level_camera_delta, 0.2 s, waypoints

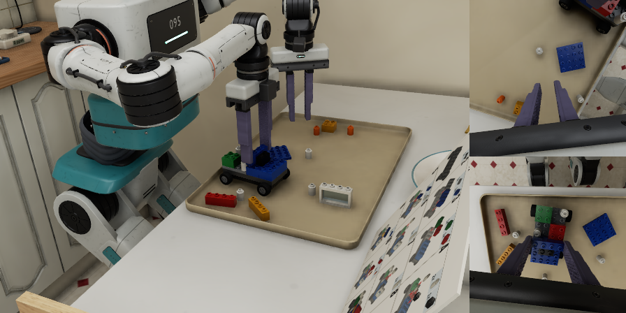R 14 478 964, -1 100 0, 57 0 82, 62. L 126 474 1134, 0 100 0, -100 0 -4, 26. Base. Camera 1310, -3 45 89, 100 7 0

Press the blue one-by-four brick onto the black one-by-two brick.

R499505499500500500488 L500500500 B500500500
